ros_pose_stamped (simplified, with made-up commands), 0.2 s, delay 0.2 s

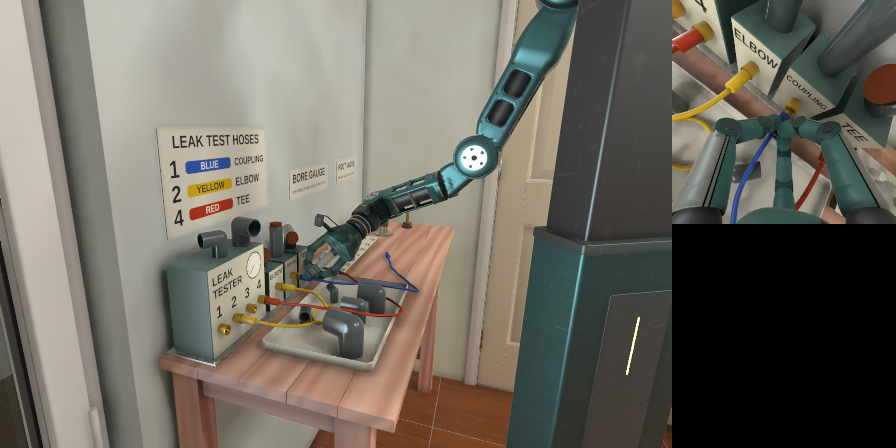R 274 455 866, 16 70 -69, 95 -29 -7, 1, tips 0 -13 150, 0 0 143, -12 7 150. Base. Camera -618 563 1211, 95 -19 -24, -19 -98 1
pose: {position: {x: 0.2737, y: 0.4554, z: 0.8658}, orientation: {x: -0.747, y: -0.537, z: -0.294, w: 0.259}}
gripper: {position: 0.0008}
thumb: {thumb_x: 0.0000, thumb_y: -0.0126, thumb_z: 0.1495}
index: {index_x: 0.0001, index_y: 0.0001, index_z: 0.1430}
middle: {middle_x: -0.0115, middle_y: 0.0067, middle_z: 0.1505}
base: {forward: 0.0000, left: 0.0000, turn_left: 0.000}

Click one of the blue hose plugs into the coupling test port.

pose: {position: {x: 0.2819, y: 0.4679, z: 0.8663}, orientation: {x: -0.747, y: -0.535, z: -0.297, w: 0.258}}
gripper: {position: 0.0000}
thumb: {thumb_x: 0.0000, thumb_y: -0.0067, thumb_z: 0.1476}
index: {index_x: 0.0020, index_y: 0.0010, index_z: 0.1460}
middle: {middle_x: -0.0016, middle_y: 0.0007, middle_z: 0.1445}
